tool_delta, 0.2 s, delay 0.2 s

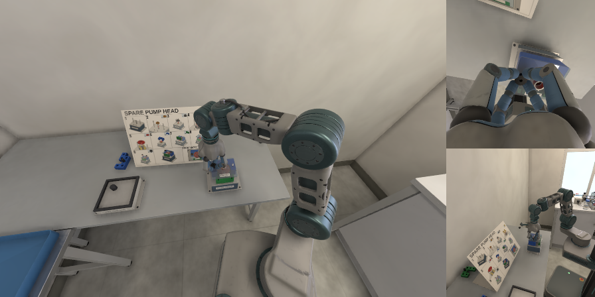R -44 541 380, 0 100 0, 91 0 -41, 18, tips 0 -17 156, 18 0 157, 0 20 157, -20 0 157. Base. Head 12 49. Camera 1540, 0 75 66, 100 0 0

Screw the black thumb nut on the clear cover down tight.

R500500500500500500512t500495500i505500500m500505500r495500500 B500500500
